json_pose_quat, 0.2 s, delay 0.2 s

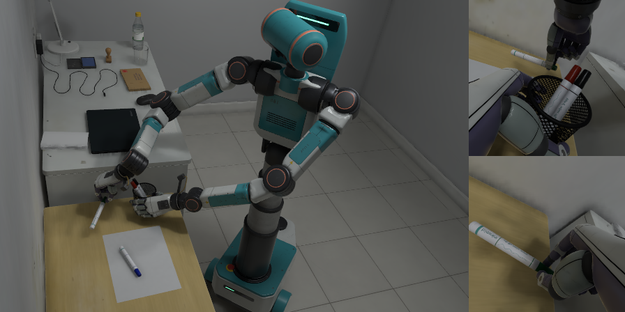R 477 -478 75, -4 -1 -100, 32 -95 0, 0, tips 16 43 120, 15 66 122, 6 35 80, -8 28 65, -17 31 57. L 375 -378 56, -37 -79 -50, -91 42 0, 78, tips 15 -4 122, 21 -100 120, 4 -93 123, -12 -93 120, -28 -92 103. Camera 1488 369 1267, -76 -28 -59, -44 89 13
{"right": {"position": [0.477, -0.478, 0.075], "rotation": [0.004, 0.987, 0.162, -0.019], "gripper": 0.000, "thumb": [0.016, 0.043, 0.120], "index": [0.015, 0.066, 0.122], "middle": [0.006, 0.035, 0.080], "ring": [-0.008, 0.028, 0.065], "little": [-0.017, 0.031, 0.057]}, "left": {"position": [0.375, -0.378, 0.056], "rotation": [0.424, 0.464, -0.730, 0.269], "gripper": 0.078, "thumb": [0.015, -0.004, 0.122], "index": [0.021, -0.100, 0.120], "middle": [0.004, -0.093, 0.123], "ring": [-0.012, -0.093, 0.120], "little": [-0.028, -0.092, 0.103]}}

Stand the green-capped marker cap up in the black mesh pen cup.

{"right": {"position": [0.481, -0.436, 0.142], "rotation": [0.021, 0.967, 0.205, -0.150], "thumb": [0.018, 0.057, 0.114], "index": [0.017, 0.053, 0.119], "middle": [0.006, 0.034, 0.075], "ring": [-0.008, 0.028, 0.064]}, "left": {"rotation": [0.423, 0.465, -0.730, 0.269], "gripper": 0.063, "thumb": [0.016, -0.022, 0.121], "index": [0.022, -0.096, 0.121], "middle": [0.004, -0.085, 0.123], "ring": [-0.012, -0.092, 0.120]}}
